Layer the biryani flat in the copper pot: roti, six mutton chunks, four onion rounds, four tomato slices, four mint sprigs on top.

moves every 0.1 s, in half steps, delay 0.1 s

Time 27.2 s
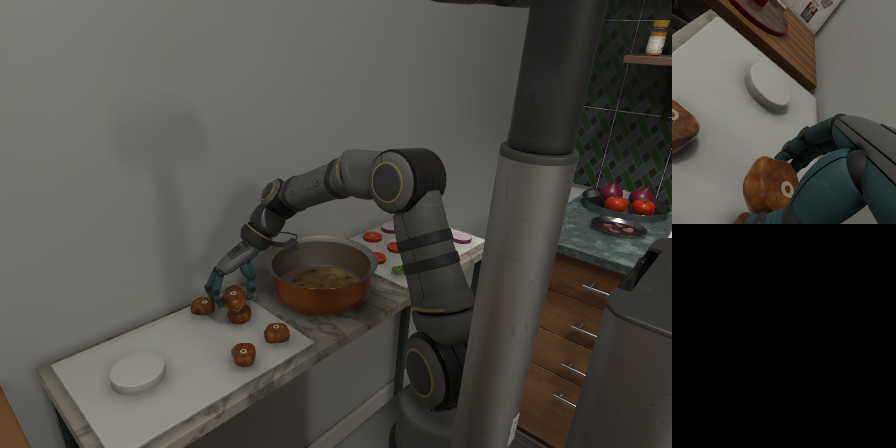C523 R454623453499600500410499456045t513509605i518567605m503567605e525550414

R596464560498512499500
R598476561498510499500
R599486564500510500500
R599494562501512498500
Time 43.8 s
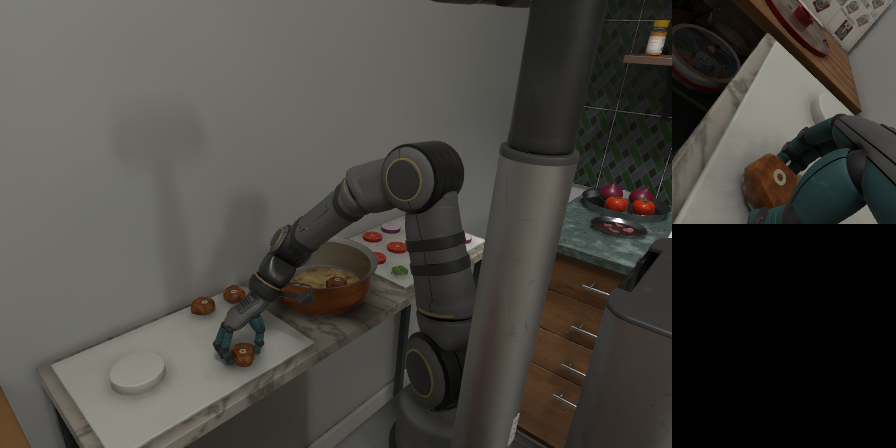C523 R459639429499600499414499449038t513514605i518565605m504563606e529545405

hold
R501484503
R504468506500502500500
R518448528500512500500
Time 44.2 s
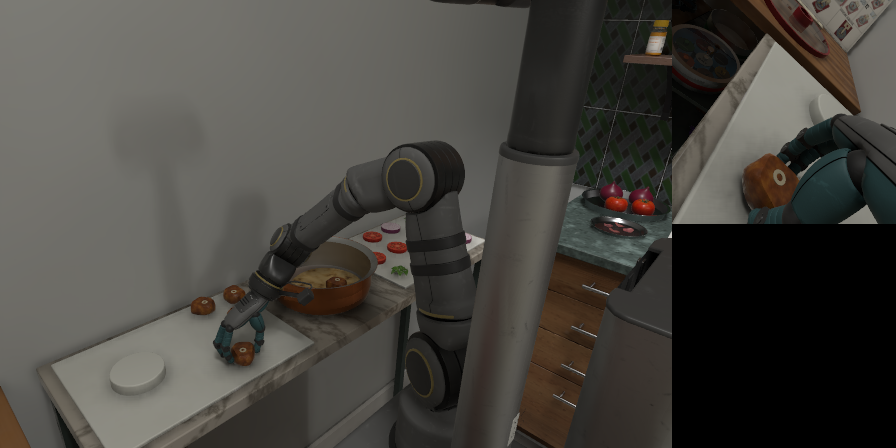C523 R459638429499600500414499449037t513514605i518565606m503563605e529545405

R534436552500526500500
R547430576500536500500
R555432588500542500500
R561438595500544500500
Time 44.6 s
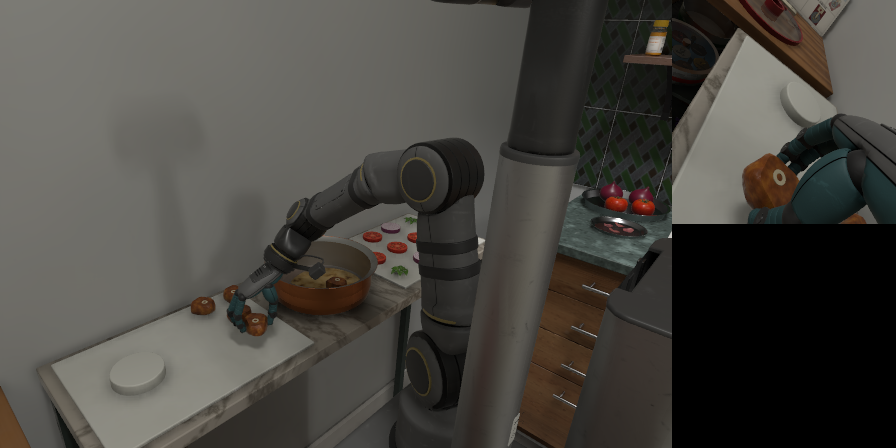C523 R466626439499600500407499464037t513514605i518564606m503563605e533543399

R563448598500544500500
R566462602500544500500
R566476606500544500500
R568488607500544500500
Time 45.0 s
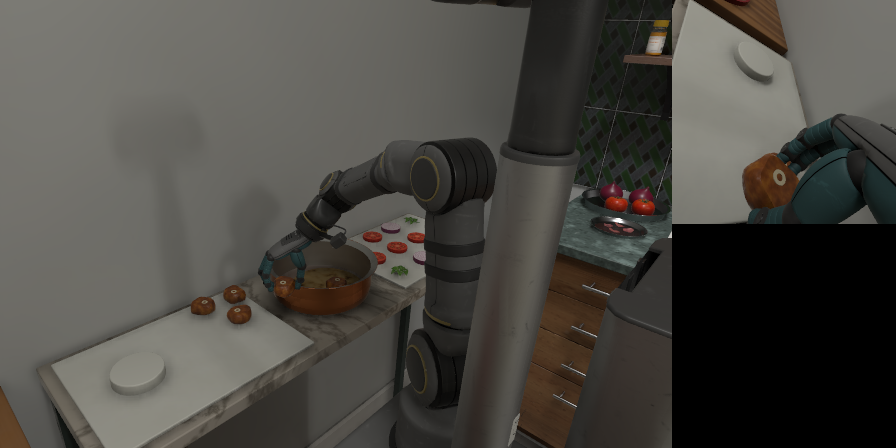C523 R477617457499600500400499491037t513514605i518564606m503563605e536542397

R568496607500544500500
R568500607500544500500
R569500610501544498500
R569500610501544498500
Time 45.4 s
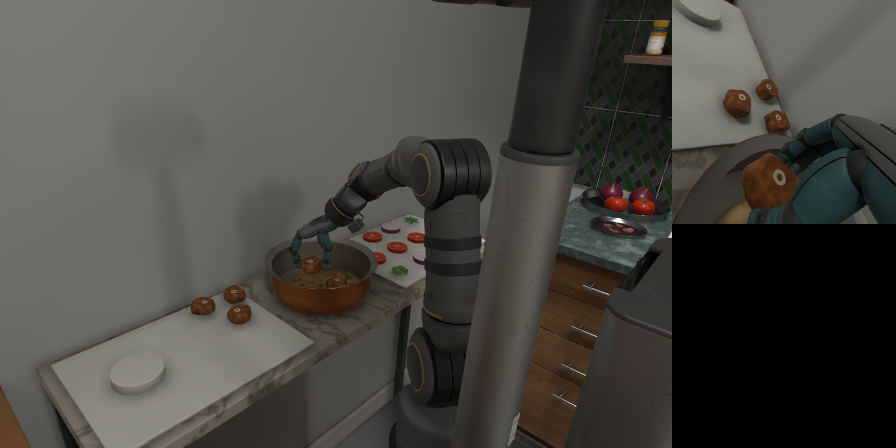C523 R490616477499600500402499520037t513514605i518564606m503563605e537543403

R568500607502544501500
R565500604502542501500
R561500595502538501500
R548500574501530498500
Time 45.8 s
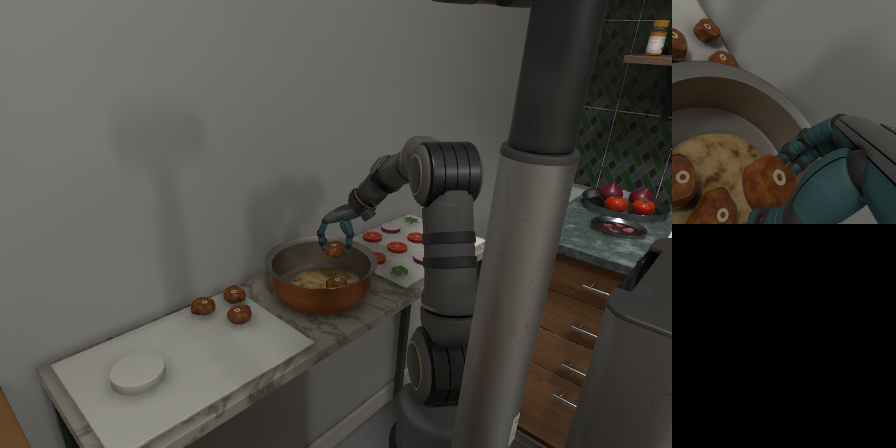C523 R502616496499600500411499545037t513514605i518564606m503563605e538546412

R533500550501522498500
R515498526
hold
hold
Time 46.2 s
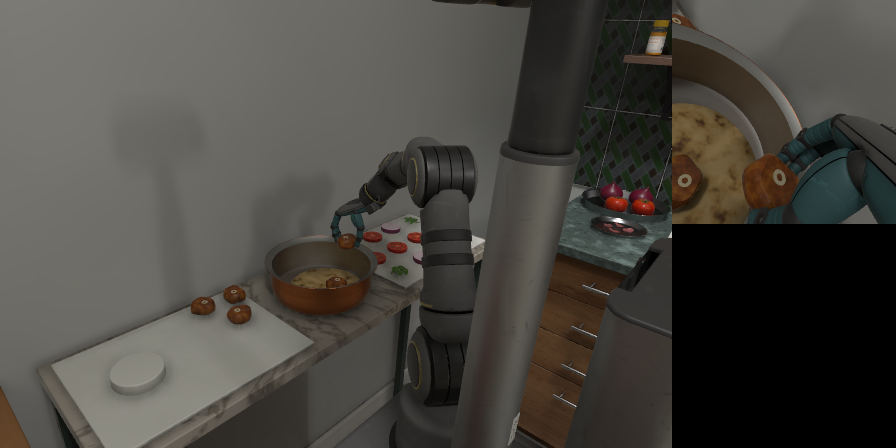C523 R508616505499600500417499556037t513514605i518564606m503563605e538549417

R500500500
hold
R500502500
R500512500
R500528500
R500556500t501507499i499496499
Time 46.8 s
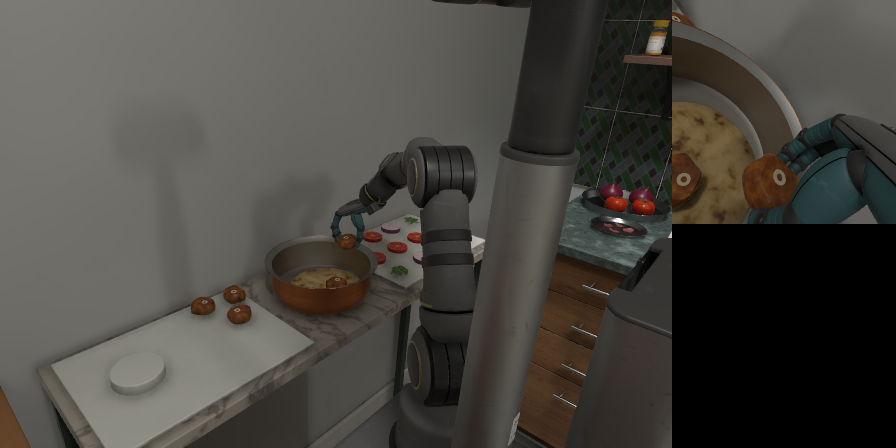C523 R508617505499600501417499556037t513514605i518564606m503563605e538549418

R499580502
R500586500
R500576500
R500556500
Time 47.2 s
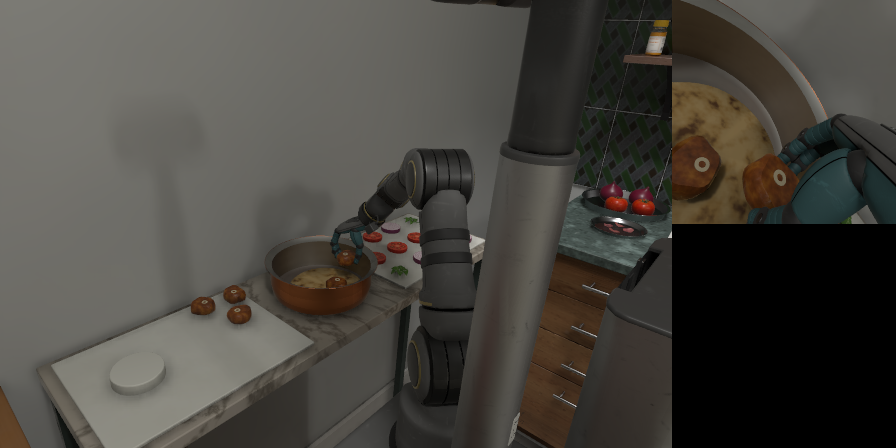C523 R508630505499600501417499556037t513514605i517564605m503562605e538552421

R500540500t501505500i500498500m500497500
R500522500t500502500i500499500m500499500
Rt500499500i500501500m500501500
Rt500499500i500501500m500502500
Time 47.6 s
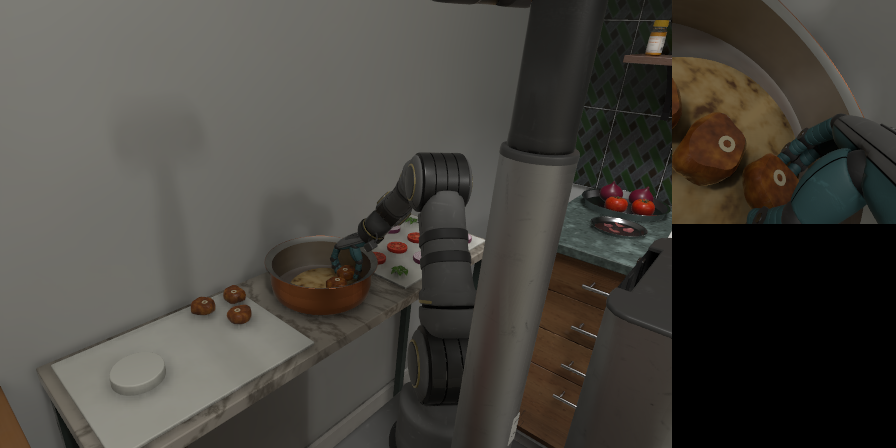C523 R508638505499600501417499556038t513513605i517565605m503563606e539554424

Rt500498500i500502500m500502500
Rt500498500i500503500m500503500
Rt500497500i500503500m500503500
Rt500498500i500502500m500504500
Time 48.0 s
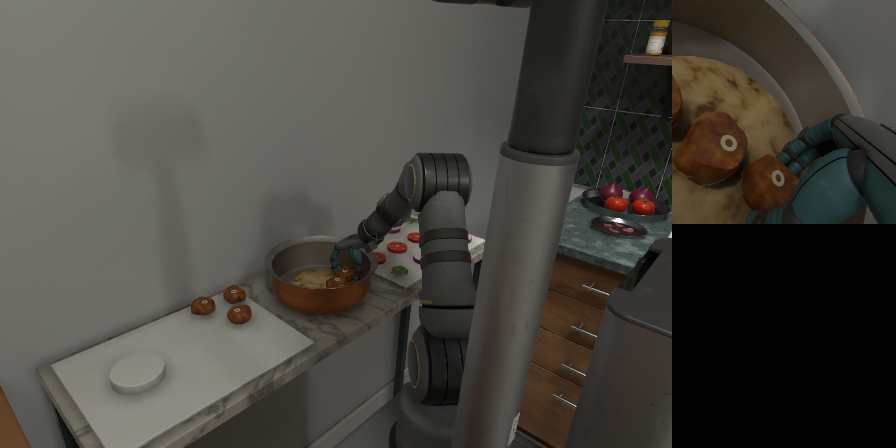C523 R508639505499600501417499556042t513511605i517567605m503565606e539554425

Rt500499500
hold
hold
hold
R498484499
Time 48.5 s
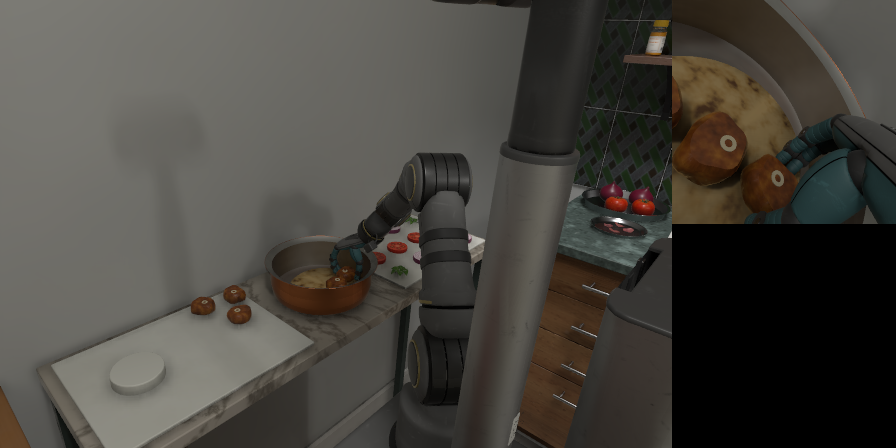C523 R508638505499600501417499556047t513509605i517569605m503569606e539554425

R494468495500498500500t500498500i500503500m500503500
R470450478500490500500t500493500i500508500m500507500
R444442458500478500500i500507500
R422436439500468500500
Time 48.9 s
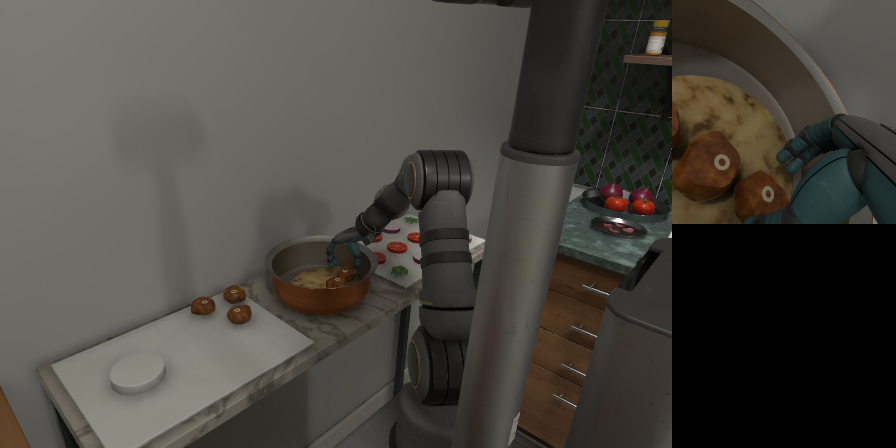C523 R505632503499600501415499553055t513506605i517573605m503573606e538552422

R413436430500464500500
R407440428500462500500
R406444427500462500500
R403460424497462501500
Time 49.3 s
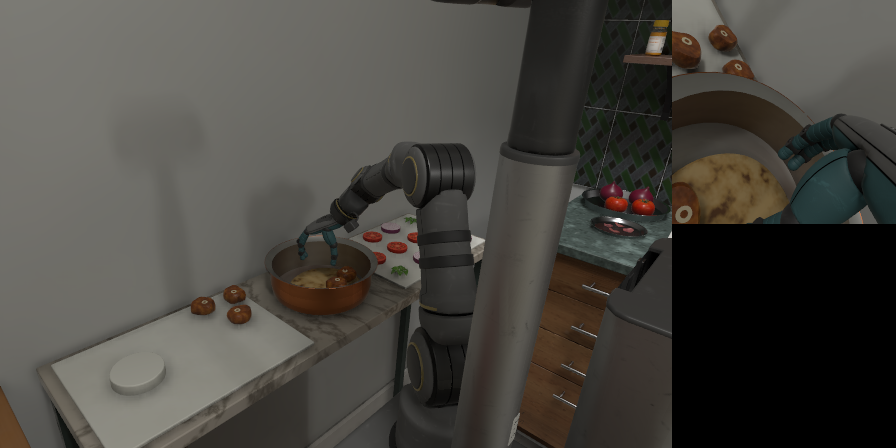C523 R489621490499600501405499532060t513503605i517576605m503576606e536548414

R402478421497462501500
R398494419498462499500
R398500419500462500500
R399502422499462502500
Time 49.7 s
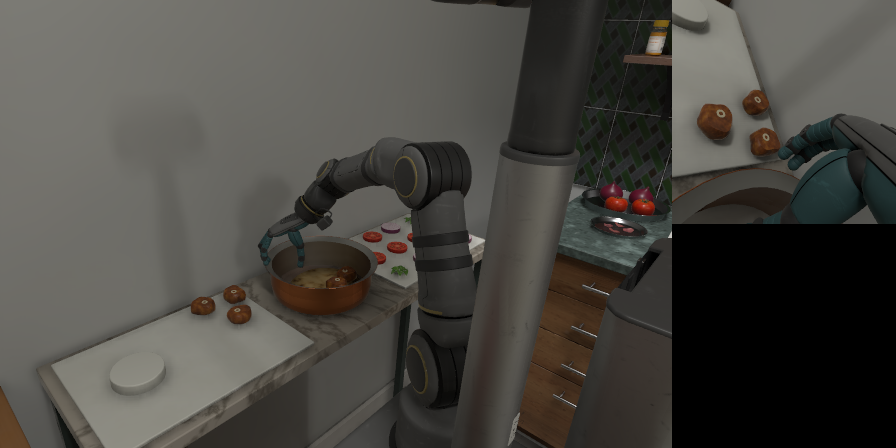C523 R471617475499600500400499509061t513503605i517576605m503576606e533546410

R407502428499466502500
R427502443500474500500
R452502461500482500500
R476500480
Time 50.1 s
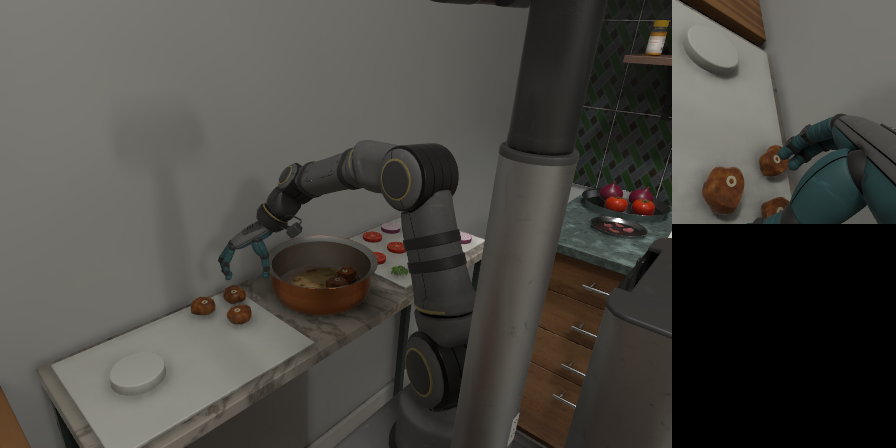C523 R456617464499600500401499490061t513503605i517576605m503576606e528547411

hold
hold
hold
R499512502
R496528500
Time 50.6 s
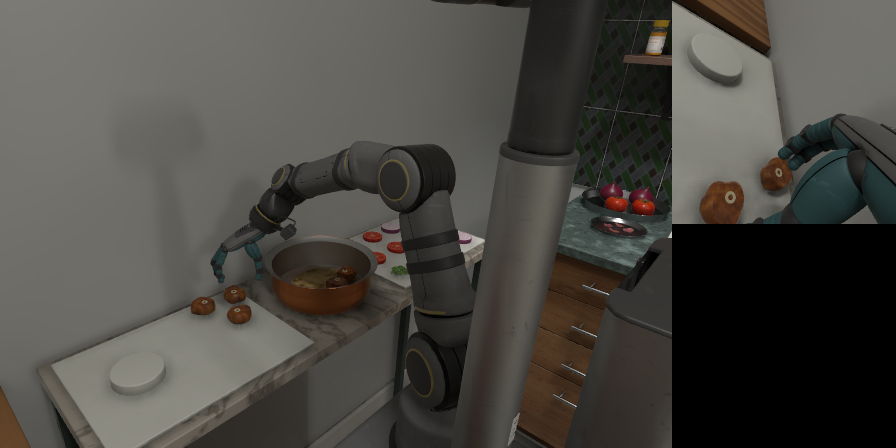C523 R453617461499600500401499486061t513503605i517576605m503576606e527548411

R494558499
R492580499
R496584500
R498574499500498500500
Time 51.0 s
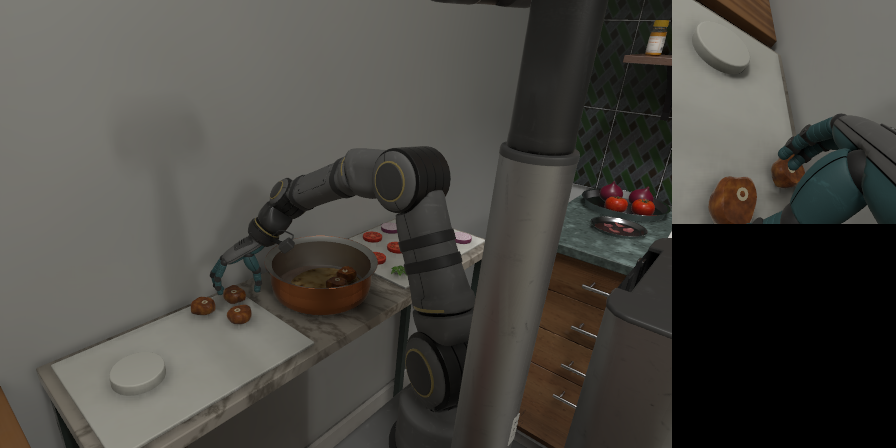C523 R452624461499600500401499486061t513503605i517576605m503576606e526549414

R500554500
R500538500
R499520502
hold
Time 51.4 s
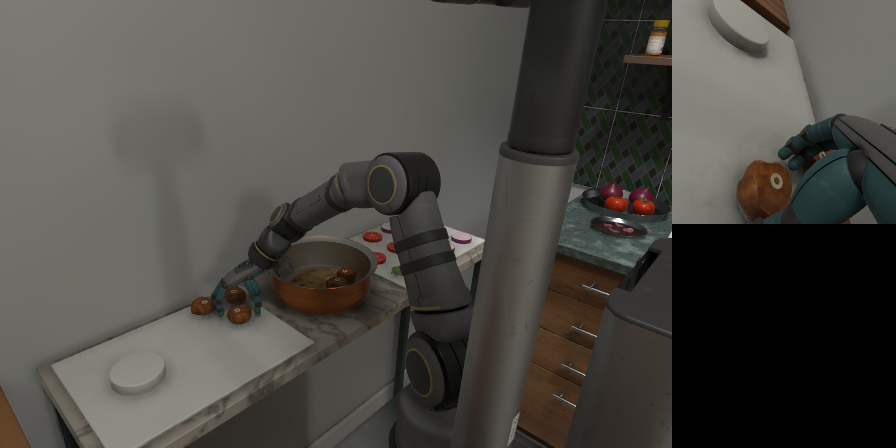C523 R452638461499600500401499485061t513503605i517576605m503576606e524552419

R502500501
Rt500502500i500497500m500498500
Rt500507500i500492500m500492500
R499500502t500511500i500488500m500488500
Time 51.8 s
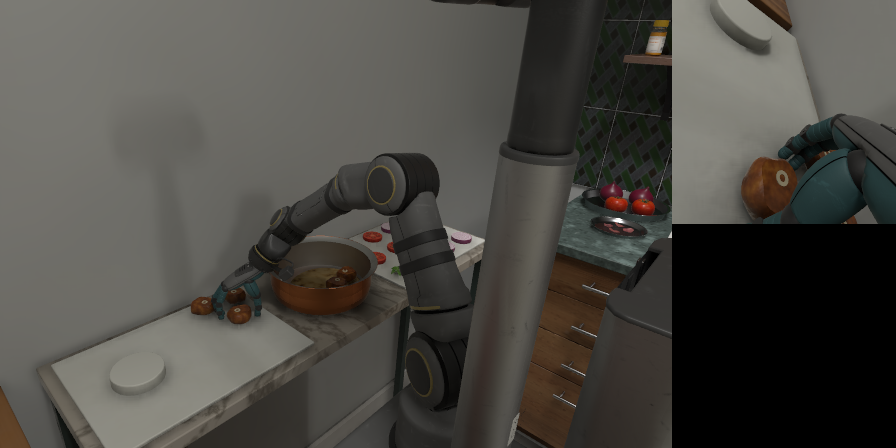C523 R452639461499600500401499485061t513503605i517576605m503576606e524553419

Rt500511500i500488500m500488500
Rt500501500i500495500m500487499
Rt500502500i500499500m500501499
Rt500505500i500498500
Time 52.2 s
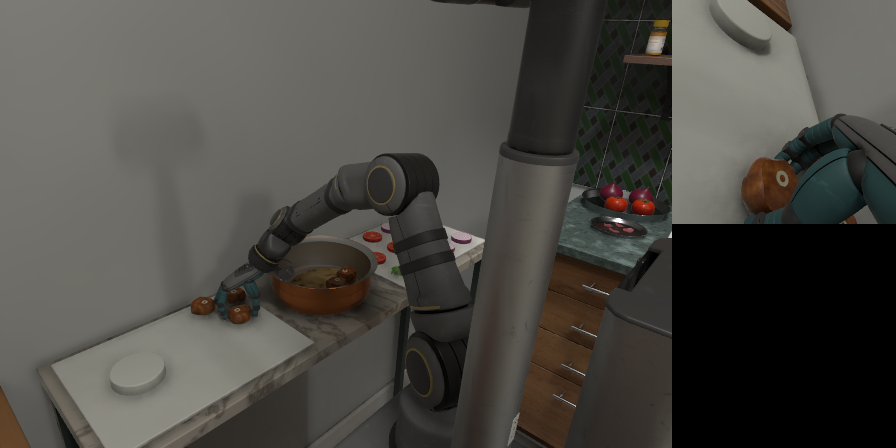C523 R451639461499600500401499485045t513508605i518567606m503564606e524553419

hold
Rt500507499i500497499m500498499
hold
hold
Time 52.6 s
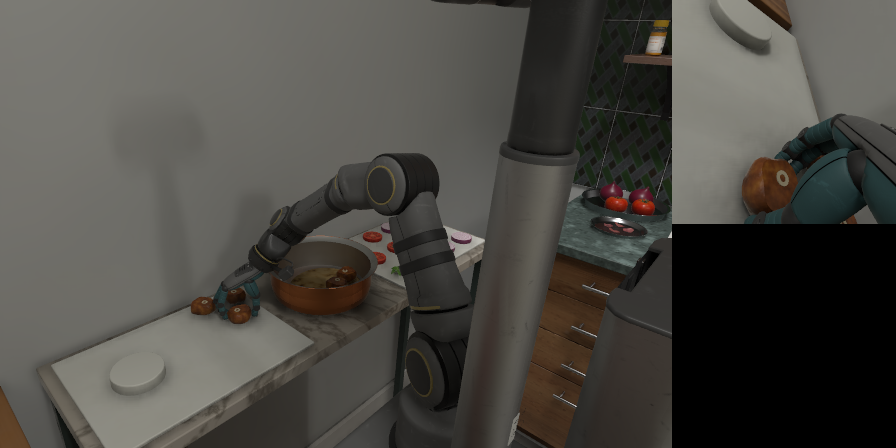C523 R452639461499600500401499485045t513509605i518567606m503566605e524553419

Ri500496500
R500496500m500499500
R502484501
R505466504500502500500
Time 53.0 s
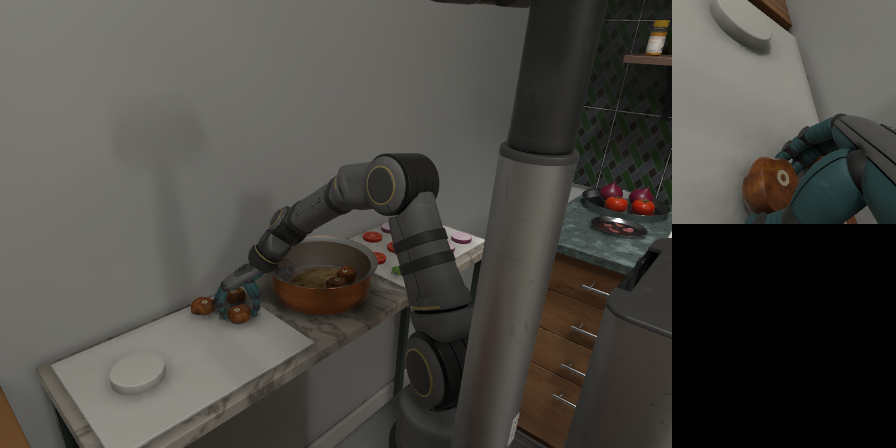C523 R451639461499600500401499485045t513509604i518567605m503565605e524553419

R516438514500508500500
R530414526500514500500
R547404541500518500500
R561408554500522500500t501505500i499495500m501496500
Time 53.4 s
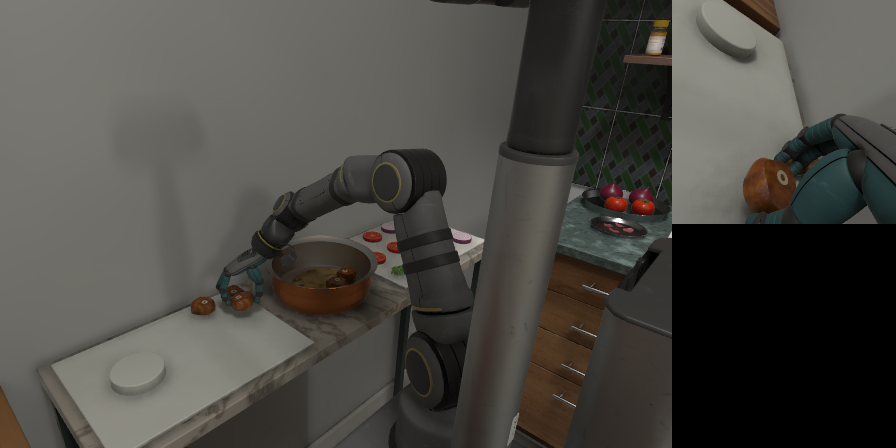C523 R453631462499600500401499488044t513510604i518567605m503565605e526550415

R575432568500524500500
R588460579500524500500
R590486582500522500500t500506500
R586502578500520500500
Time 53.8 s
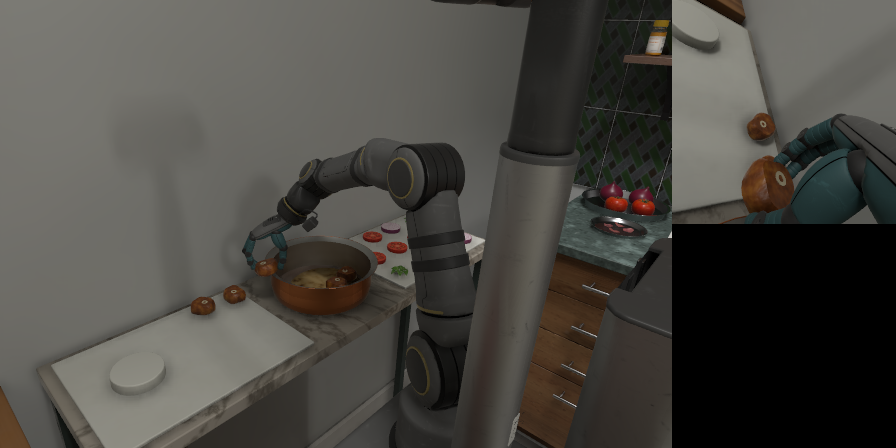C523 R467616475499600501400499504042t513510604i517565606m504564605e531547411

R567506561500516500500
R547506541500512500500
R523502521
hold
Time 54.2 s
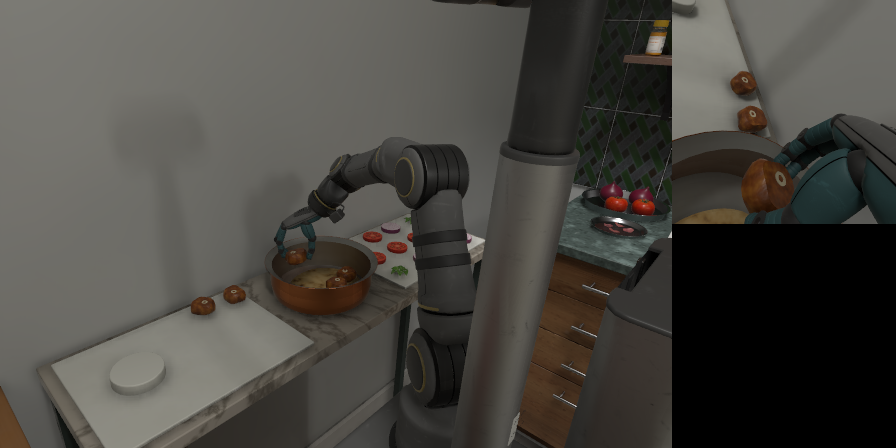C523 R479616485499600500401498514042t513510605i517565606m504564605e534548415

R501500503
hold
hold
R500512500
R498530499
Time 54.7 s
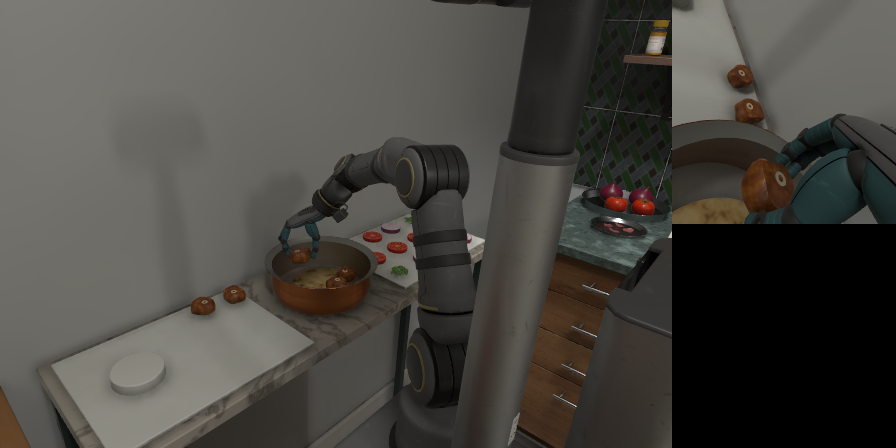C523 R481616487499600501401499516042t513510605i517565606m504564605e534548415

R500560500
R500582500
R500586500
R500576500
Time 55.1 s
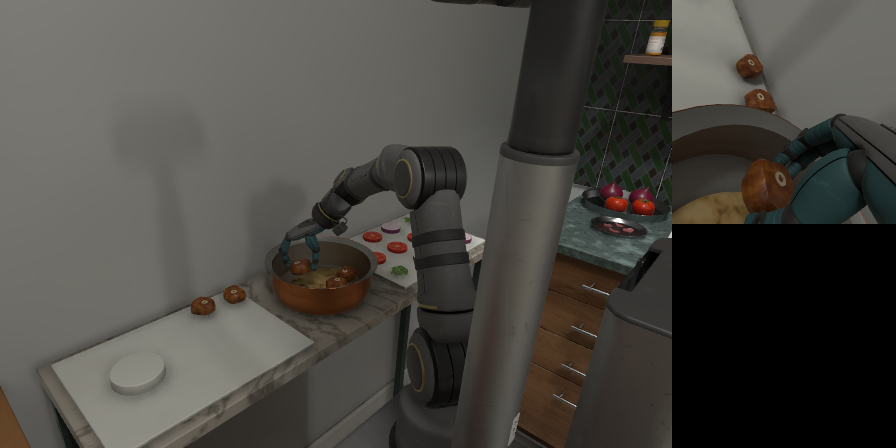C523 R481626487499600501401498516042t513510605i517565606m504564605e534550418

R500556500
R500538500t500505500i500497500m500499500
R500520500t500502500i500499500
Rt500499500i500501500m500501500
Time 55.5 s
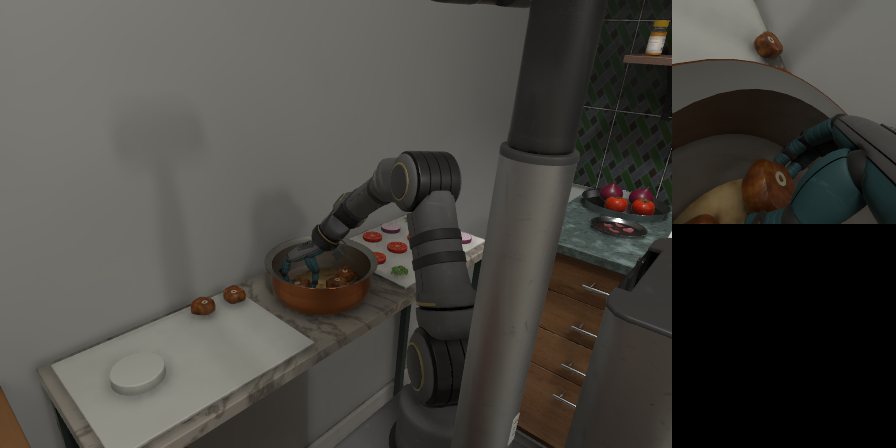C523 R481637487499600501401498516042t513509605i517565606m504564605e533553422

Rt500499500i500501500m500501500
Rt500499500i500502500m500502500
Rt500498500i500503500m500503500
Rt500496500i500506500m500507500
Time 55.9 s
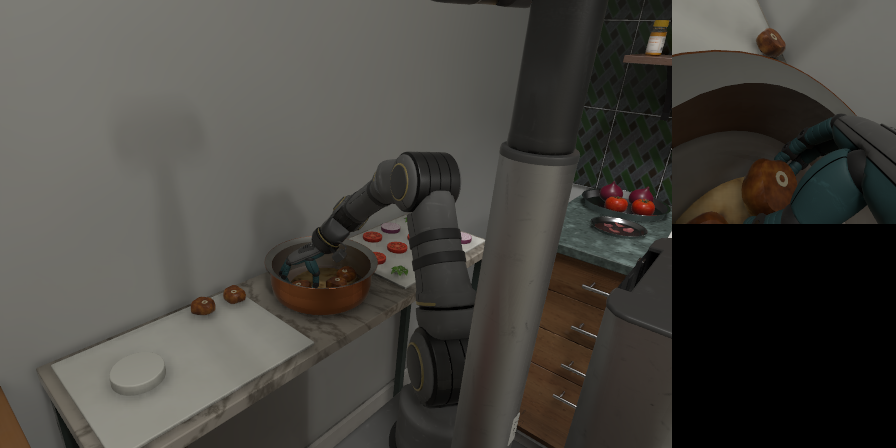C523 R481639487499600501401498516047t513507605i518567606m504565605e533553423

hold
Rt500499500i500503500
Rt500502500
hold
